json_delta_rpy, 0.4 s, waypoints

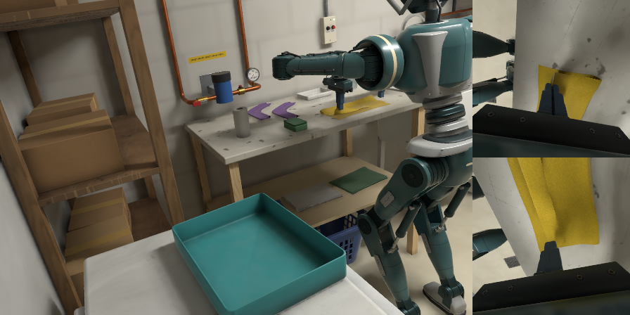R 379 -107 926, 5 1 -100, 100 -1 5, 0. L 363 131 926, 6 0 -100, 100 0 6, 2. Base. Camera -939 1079 1390, 88 -30 -38, -37 -92 -14

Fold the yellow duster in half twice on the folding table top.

{"right": {"position": {"x": 3.2, "y": 0.5, "z": -1.1}, "rotation": {"roll": 0.0, "pitch": 0.5, "yaw": 0.0}, "grip": 0.10}, "left": {"position": {"x": -0.1, "y": 0.0, "z": -0.1}, "grip": 0.05}, "base": {"forward": 0.1, "left": 0.0, "turn_left": 0.0}}
